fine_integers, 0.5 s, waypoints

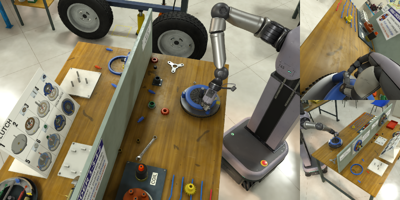R 465 -144 75, 5 2 -100, 96 27 5, 3, tips 14 26 90, 16 48 90, 5 36 61, -8 34 54. Base. Camera 1230 388 1244, -37 -51 -78, -80 60 0
46451,-14413,7547,18757,24867,650,340,1385,2601,9014,1555,4793,9035,522,3609,6067,-804,3375,5417,0,0,0

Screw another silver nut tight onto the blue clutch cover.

46017,-14557,7585,29581,9114,227,27,1483,3402,8712,1653,4185,8833,527,3616,5529,-803,3375,5063,-14,-7,3
